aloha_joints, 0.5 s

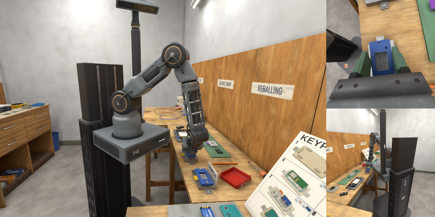R joints -21 44 124 57 53 13, 286 222 52, -52 51 -68, 70 72 1, 49. Torso joints 537. Base. Camera 678 -438 434, -64 73 -22, 75 66 1
[-0.371, 0.764, 2.170, 0.993, 0.917, 0.227, 0.53, 0.537, 0.000, 0.000, 0.000]

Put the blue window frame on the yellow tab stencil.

[-0.368, 0.800, 2.155, 1.003, 0.905, 0.204, 0.50, 0.537, 0.000, 0.000, 0.000]
